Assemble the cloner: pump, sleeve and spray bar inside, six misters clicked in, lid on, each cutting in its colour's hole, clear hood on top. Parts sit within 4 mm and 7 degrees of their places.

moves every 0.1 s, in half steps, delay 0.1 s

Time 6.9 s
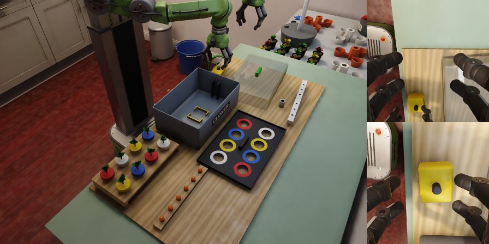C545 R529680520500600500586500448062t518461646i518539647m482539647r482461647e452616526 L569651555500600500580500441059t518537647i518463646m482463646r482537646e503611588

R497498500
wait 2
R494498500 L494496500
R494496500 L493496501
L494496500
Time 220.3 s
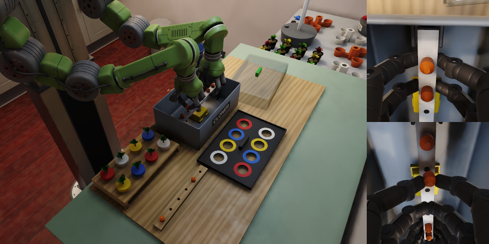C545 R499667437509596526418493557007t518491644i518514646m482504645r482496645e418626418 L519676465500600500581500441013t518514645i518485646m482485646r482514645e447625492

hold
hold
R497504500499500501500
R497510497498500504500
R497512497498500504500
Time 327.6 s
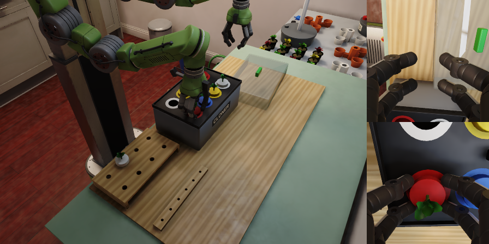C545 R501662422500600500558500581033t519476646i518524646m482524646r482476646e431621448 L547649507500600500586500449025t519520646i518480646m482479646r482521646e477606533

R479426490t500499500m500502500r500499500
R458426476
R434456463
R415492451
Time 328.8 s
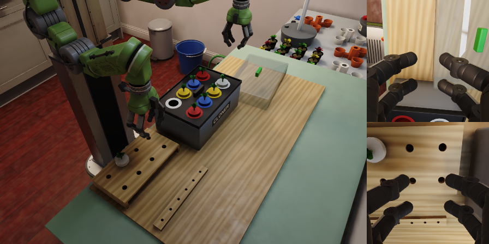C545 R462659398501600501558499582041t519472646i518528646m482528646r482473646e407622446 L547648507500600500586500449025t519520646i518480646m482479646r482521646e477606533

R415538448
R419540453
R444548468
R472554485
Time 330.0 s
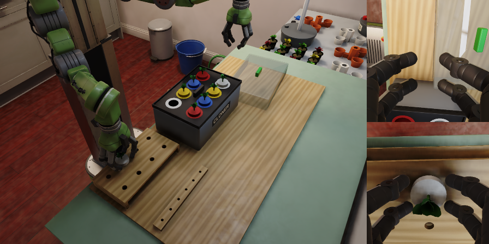C545 R441680386500600500558500582041t519472646i518528646m482528646r482473646e398633448 L547648507500600500586500449025t519520646i518480646m482479646r482521646e477606533

hold
hold
hold
R499500501
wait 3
Rt499505500i500496500m500495500r500504500
R500500503
Rt500505500i500496500r500504500
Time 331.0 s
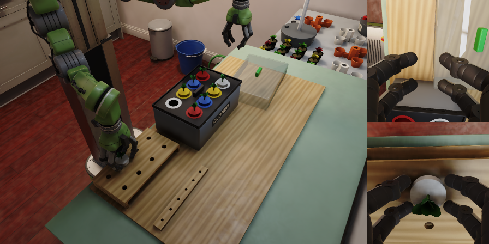C545 R441681386500600500558500582036t518475646i518526646m482526646r482474646e398633448 L547648507500600500586500449025t519520646i518480646m482479646r482521646e477606533

R499500501t500505500i500496500m500496500r500504500
Rt500505500i500496500m500496500r500504500
R499494501t500505500i500496500m500496500r500504500
R500472503t500499500i500501500m500501500r500504500
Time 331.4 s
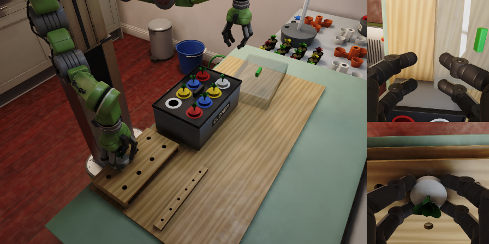C545 R441681386500600500558500582028t518479647i518523647m482522647r482478646e398633448 L547648507500600500586500449025t519520646i518480646m482479646r482521646e477606533

R504448507t500503499i500496499m500496499r500503499
R521436527t500506497i500491497m500490497r500507497
R541436552t500509497i500486496m500486496r500510497
R554442568t500510497i500486496m500486495r500512496
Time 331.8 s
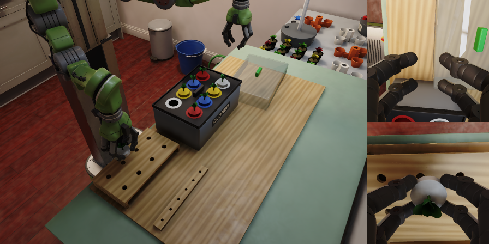C545 R445670389500600500558500582026t518481646i518522646m482521646r482480646e399630448 L547648507500600500586500449025t519520646i518480646m482479646r482521646e477606533

R560450575t500509497m500487496
R562454576i500488496m500488496
R562456576
R562458576
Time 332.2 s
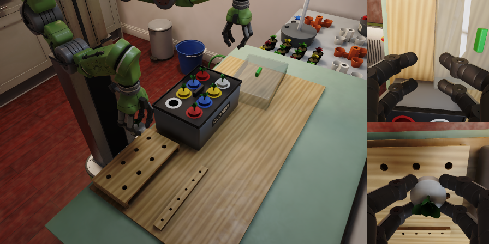C545 R457660405500600500558500582024t519481646i518521646m482520646r482480646e402625451 L547648507500600500586500449025t519520646i518480646m482479646r482521646e477606533

R560458575
R562460576
R563466581
R565480582
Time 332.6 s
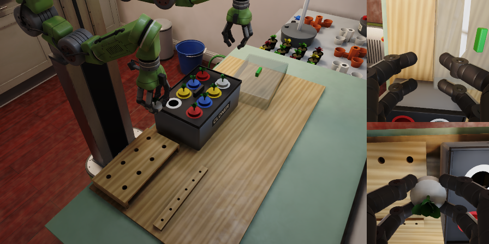C545 R471652421500600500558500582024t519481646i518521646m482520646r482480646e406618454 L547648507500600500586500449025t519520646i518480646m482479646r482521646e477606533

R562496576500502500500
R545520556
R526538533501500499500
R508542512
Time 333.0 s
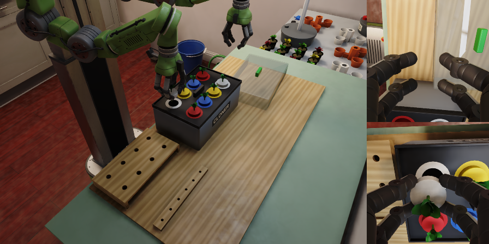C545 R482653435499600499559501581024t519481646i518521646m482520646r482480646e413616456 L547649507500600500586500449025t519520646i518480646m482479646r482521646e477606533

R499534501
R496526498
R497520500
R497514500
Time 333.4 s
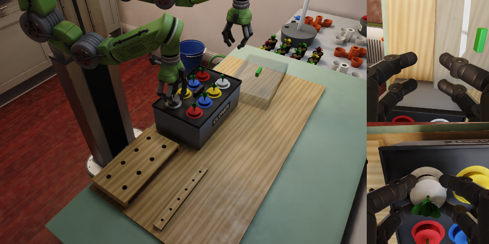C545 R483660435500600500558500581024t519481646i518521646m482520646r482480646e414623456 L547648507500600500586500449025t519520646i518480646m482479646r482521646e477606533

R497510500
R497508500
hold
hold
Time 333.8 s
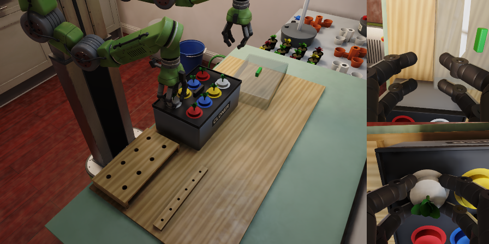C545 R483662435500600500558500581024t519481646i518520646m482520646r482480646e414625456 L547649507500600500586500449025t519520646i518480646m482479646r482521646e477606533

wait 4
R497498500
Re484454504
Re484454504
Re484454504
Re484454504
hold
hold
R497500500t500505498i500494498m500494498r500506498 L514512492
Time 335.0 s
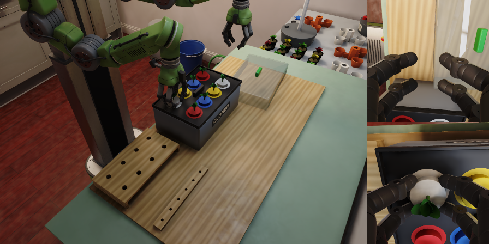C545 R483662435500600500558500581024t519481646i518520646m482520646r482480646e413625456 L547648507500600500586500449025t519520646i518480646m482479646r482521646e477606533

Rt500501500i500499500m500499500r500501500 L533530485499498499500
Rt500499500i500501500m500501500r500499500 L551544479
Rt500498500i500501500m500501500r500498500 L564554475
R499500501t500498500i500502500m500502500r500498500 L570558472
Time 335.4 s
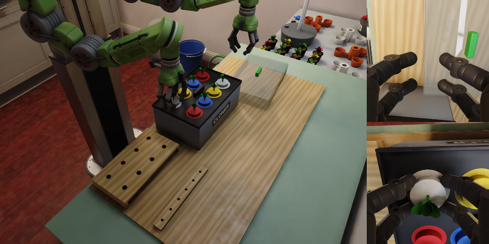C545 R483662435500600500558500581027t519479647i518522646m482521646r482479646e413625456 L555656504499600500587500450025t519520646i518480646m482479646r482521646e483609531

R497496500t500497500i500502500m500503500r500497500 L567558472
R496476501t499494500i500506500m500506500r500494500e500476500 L560550476e533506488
R496452498i500504500r500495500e501478499 L547538480e544492483
R490432484 L529522487500498497500
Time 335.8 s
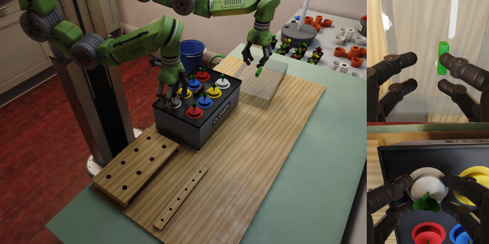C545 R483659435500600500558500581037t519474647i518526646m482526646r482474646e413623456 L569668499499600500587501450025t519520646i518480646m482479646r482521646e495610526

R485430464 L513510493
R477450439
R471480417
R468498406
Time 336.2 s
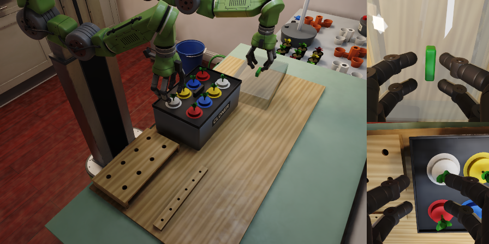C545 R480648426500600500558500581040t518472647i518528646m482528646r482472646e413613454 L572670497500600500587500451025t519520646i518480646m482479646r482521646e499608524

R468502403
R470502405 L497500500
R470500407
R471500420
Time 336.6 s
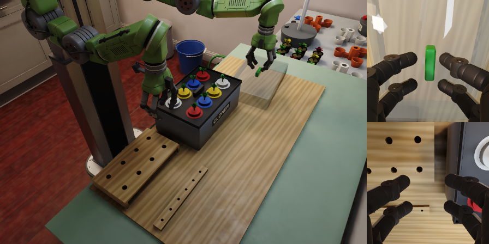C545 R475648408500600501558500581040t518472647i518528646m482528646r482472646e414612447 L572670497500600500587500451025t519520646i518480646m482479646r482521646e499609524

R475500436
R484500460
R492498480
hold
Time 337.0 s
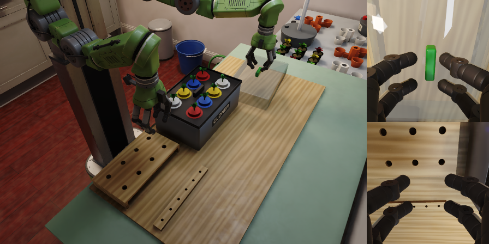C545 R470648394500600501558500581040t518472647i518528646m482528646r482472646e414611441 L572670497500600500587500451025t519520646i518480646m482479646r482521646e499609524

hold
hold
hold
L501512499500502500500
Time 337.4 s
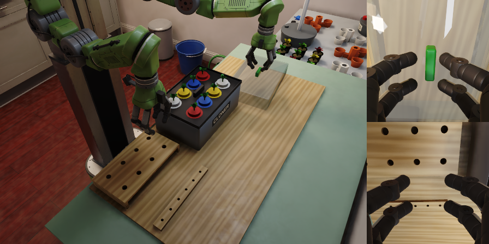C545 R470648393500600500558500581040t518472647i518528646m482528646r482472646e415611441 L572670497500600500587500451025t519520646i518480646m482479646r482521646e499609524

L503526497
L500532497
L500524500
L499514501
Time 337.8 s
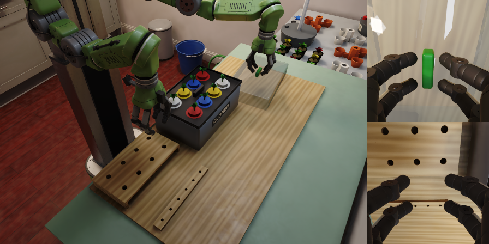C545 R470648393500600500558500581040t518472647i518528646m482528646r482472646e415611441 L572675497500600500586500450025t519520646i518480646m482479646r482521646e500610524

hold
L496498501
hold
Lt500499500i500502500m500502500r500498500
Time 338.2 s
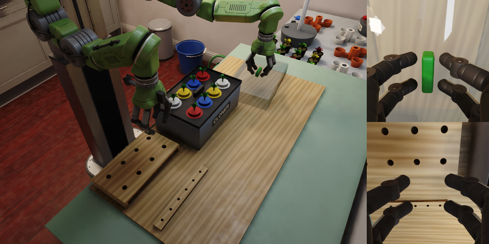C545 R470648394500600500558500581040t518472647i518528646m482528646r482472646e415611441 L572676497500600500587500450025t519520646i518480646m482479646r482521646e500610524

L497500500t500496500i500504500m500504500r500496500
Lm500504500r500496500
L497500500t500496500i500504500m500504500r500496500
Lt500496500i500504500m500504500r500496500
Li500504500m500504500r500496500
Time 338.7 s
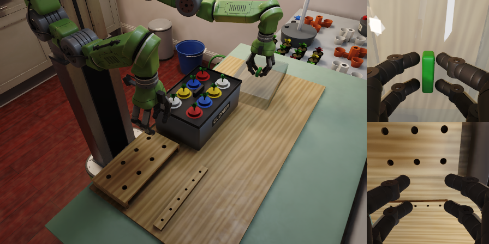C545 R470648393500600500558500581040t518472647i518528646m482528646r482472646e415611441 L572677497500600500587500450017t519516646i518483646m482483646r482517646e500610524

L499498501t500496500i500504500m500504500r500496500
Lt500501500i500501500m500505500r500496500
L499494501t500496498i500507497m500507497r500493497
L496472501t500485493i500522489m500522489r500479489
L499442501t500476487i500534480m500533479r500466479
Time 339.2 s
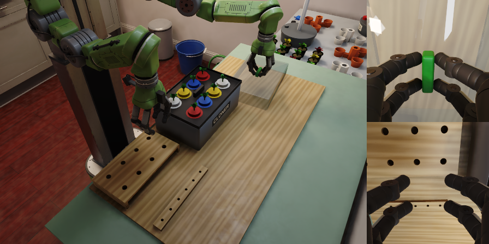C545 R470648393500600500558500581040t518472647i518528646m482528646r482472646e415611441 L572677497500600500587500450012t519514646i518486646m482487647r482514647e500610524

L497414500t500474486i500536478m500536477r500464477
L497396500t500475486
L497388500
L496388498
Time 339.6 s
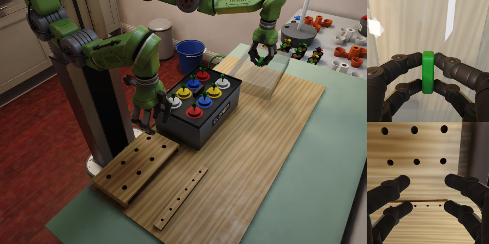C545 R470648394500600500558500581040t518472647i518528646m482528646r482472646e415611441 L572661497501600500587499450008t519512645i518488645m482488645r482512645e500605524

R497500500 L483394491
L467402477500502503500
L444424462500504503500
L426444449
